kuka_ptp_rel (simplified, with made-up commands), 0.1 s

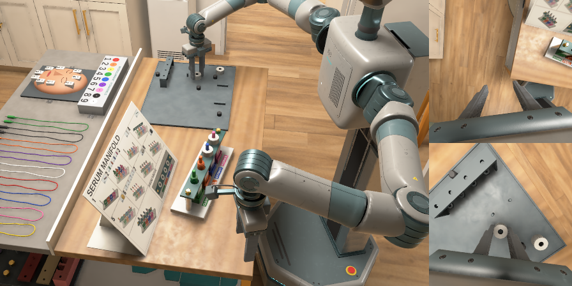R joints 73 78 -88 101 -97 75 -92, 500 -557 30, 0 0 -100, -91 -41 0, 37. L joints 104 70 -89 95 -84 104 -154, 554 518 278, 0 0 -100, 0 -100 0, 71. Torso joints 755. Base. Camera 754 1086 1181, -15 -71 -69, -98 19 2

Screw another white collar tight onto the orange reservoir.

R: PTP_REL {A1 0.94, A2 -0.98, A3 0.44, A4 2.18, A5 -0.10, A6 1.62, A7 2.31}
R: GRIP(26.5)
